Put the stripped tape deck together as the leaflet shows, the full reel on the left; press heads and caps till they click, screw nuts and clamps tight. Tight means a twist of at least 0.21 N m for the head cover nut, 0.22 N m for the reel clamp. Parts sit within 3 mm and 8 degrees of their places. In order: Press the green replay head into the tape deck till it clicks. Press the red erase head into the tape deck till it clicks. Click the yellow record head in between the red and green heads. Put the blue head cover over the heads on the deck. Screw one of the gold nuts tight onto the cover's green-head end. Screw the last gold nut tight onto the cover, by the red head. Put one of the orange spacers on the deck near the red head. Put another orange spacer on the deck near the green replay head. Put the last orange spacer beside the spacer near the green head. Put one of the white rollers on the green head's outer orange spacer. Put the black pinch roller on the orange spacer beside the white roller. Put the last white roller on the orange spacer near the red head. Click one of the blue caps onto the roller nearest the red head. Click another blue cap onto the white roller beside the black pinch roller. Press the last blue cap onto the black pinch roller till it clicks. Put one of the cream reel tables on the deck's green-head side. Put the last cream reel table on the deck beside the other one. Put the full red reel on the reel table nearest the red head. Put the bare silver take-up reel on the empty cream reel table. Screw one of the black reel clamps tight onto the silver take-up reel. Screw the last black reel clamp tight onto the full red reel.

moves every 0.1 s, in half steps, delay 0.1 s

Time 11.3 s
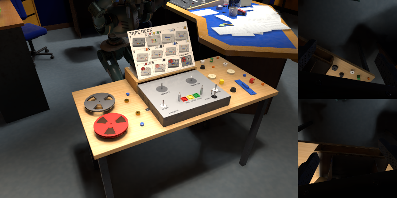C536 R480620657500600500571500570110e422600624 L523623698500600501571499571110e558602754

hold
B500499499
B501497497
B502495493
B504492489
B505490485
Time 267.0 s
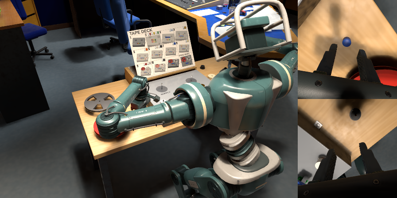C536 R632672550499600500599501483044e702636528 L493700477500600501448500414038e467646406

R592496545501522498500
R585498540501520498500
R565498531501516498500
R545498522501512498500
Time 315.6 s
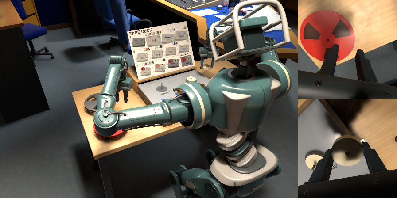C536 R592678572500600500600500502053e661633547 L468671474500600501597500474032e463641402

B499523500
B499526500
B500529500
B500531501
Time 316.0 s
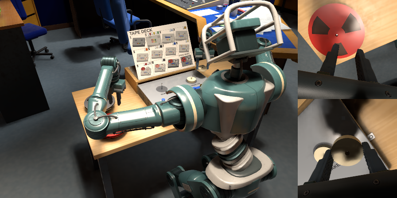C536 R583678568500600500600500502053e652633542 L459671469500600501597500475032e453641398

B500533501
B499536501
B499538500
B499539501
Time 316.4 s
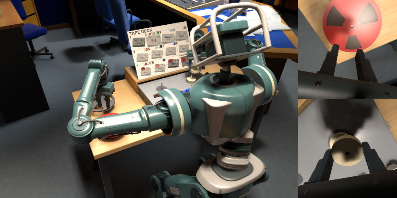C536 R569679561500600500600500502053e638633536 L446671463500600501597500475032e440641391

B500539501
B500539501
B500539500
B499539501
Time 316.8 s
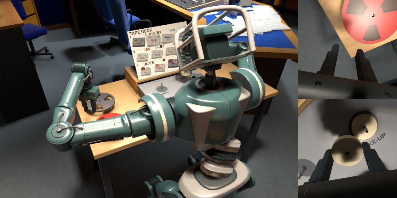C536 R554679554500600500600500502053e623633529 L431671455500600501597500475032e425641383

B499538501
B499537501
B500535500
B500532500
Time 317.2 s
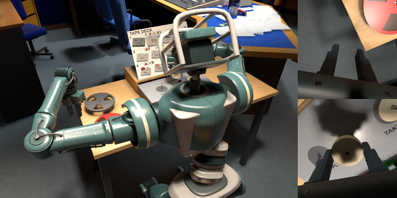C536 R539678547500600500600500502053e608633522 L416671447500600501597500475032e411641376

B500530501
B499527501
B500525500
B500521500
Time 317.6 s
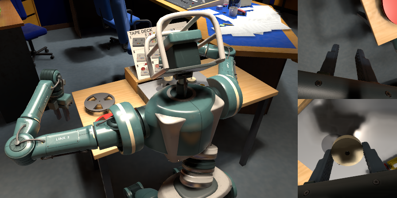C536 R528678541501600500600499503053e598633517 L405671442500600501597500475032e400641370

B500518500
B499514501
B500510500
B500505500
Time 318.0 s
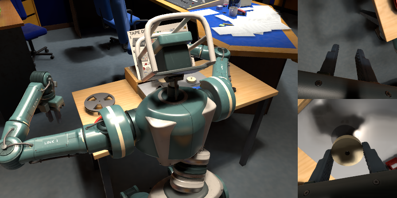C536 R521678538501600500600499503053e592633514 L399671438500600501597500475032e395641367

hold
hold
hold
hold
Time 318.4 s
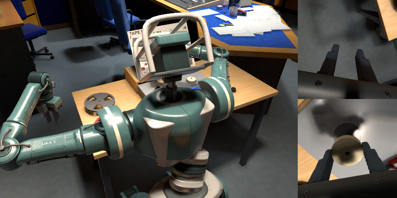C536 R521678538500600500600500503053e592633514 L398671438500600501597500475032e395641367

R501504503
R500508504
R500514504
R499516502
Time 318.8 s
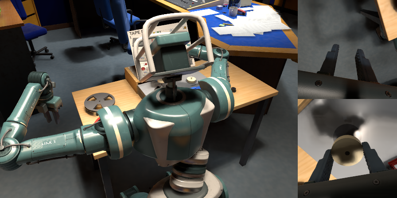C536 R521680539500600500600500503053e591633514 L398671438500600501597500475032e395641367

R500512500
hold
hold
hold
R501506498
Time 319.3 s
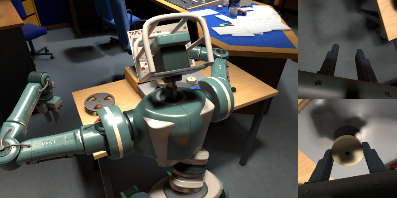C536 R521682539500600500600500503053e592634514 L398671438500600501597500475032e394641367

R502514496
R501518498
R500516500
R500510500
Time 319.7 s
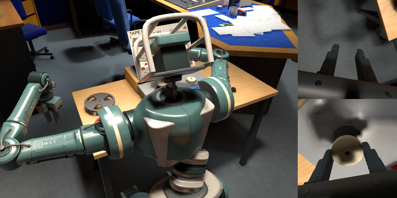C536 R521685538500600500600500503053e592635514 L398671438500600501597500475032e394641367

hold
hold
R500508500
R499514502
R499516502
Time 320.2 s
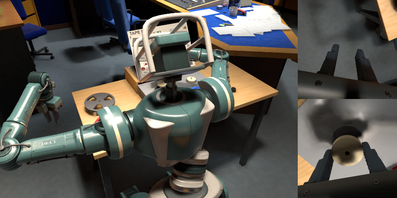C536 R521686538500600500600500503053e592636514 L398671438500600501597500475032e394641367

R500512500
R500508500
hold
hold
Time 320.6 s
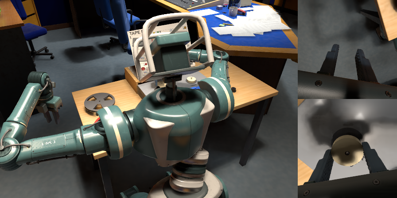C536 R521688538500600501600500503053e592637514 L398671438500600501597500475032e394641367

R502506496
R502506495
hold
R503502499500500500500
R502500501
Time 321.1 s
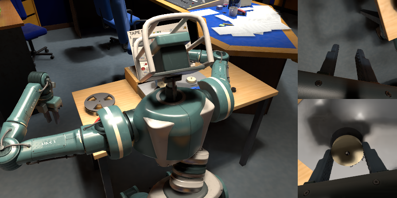C536 R521689538500600501600500503053e593637514 L398671438500600501597500475032e394641367

R501500503
R500500504
R498500504
R497500503
